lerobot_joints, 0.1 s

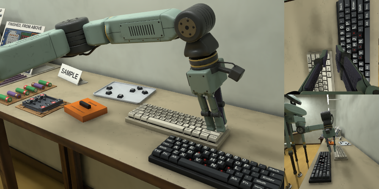R joints -16 96 80 93 92 86 2, 737 -322 96, 21 -19 -96, -97 -19 -17, 21. Torso joints 605. Base. Camera 189 -694 436, 59 71 -39, 77 -64 -1
{"j1.pos": -15.9, "j2.pos": 96.2, "j3.pos": 80.0, "j4.pos": 92.9, "j5.pos": 92.5, "j6.pos": 86.0, "j7.pos": 2.5, "grip.pos": 18, "t1.pos": 604.6, "forward.pos": 0.0, "left.pos": 0.0, "turn_left.pos": 0.0}

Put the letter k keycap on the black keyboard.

{"j1.pos": -29.0, "j2.pos": 95.2, "j3.pos": 80.1, "j4.pos": 107.5, "j5.pos": 103.7, "j6.pos": 78.7, "j7.pos": 2.5, "grip.pos": 18, "t1.pos": 604.7, "forward.pos": -0.1, "left.pos": 0.0, "turn_left.pos": 0.0}
